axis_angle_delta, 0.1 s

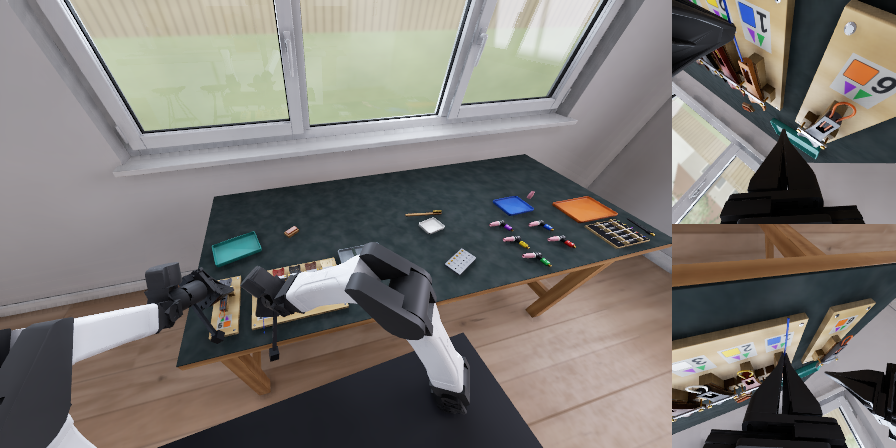R 397 84 46, 59 30 -75, 6 91 40, 1. L 481 172 73, 67 -43 -60, -8 77 -64, 0. Camera 32 -25 710, 69 -22 -69, -30 -95 0

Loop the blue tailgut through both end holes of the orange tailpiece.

right position: 0.7 -0.1 -0.1; gripper: 0.0
left position: 0.0 0.0 0.0
